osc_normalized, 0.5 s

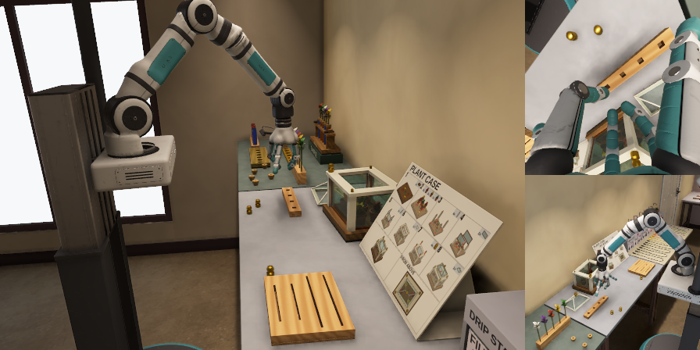R 555 229 997, 0 0 -100, 98 -18 0, 28, tips 0 -22 146, 111 -36 131, 13 18 146, -13 18 146, -113 -37 129. Base. Camera 268 -1170 1430, 14 94 -31, 99 -16 -5

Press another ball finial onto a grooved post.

[-0.477, 0.253, -0.480, 0.000, 0.000, 0.000, 0.65, 0.000, 0.000, 0.000, 0.000, 0.000, 0.000, 0.000, 0.000, 0.000, 0.000, 0.000, 0.000, 0.000, 0.000, 0.000, 0.000, 0.000, 0.000]
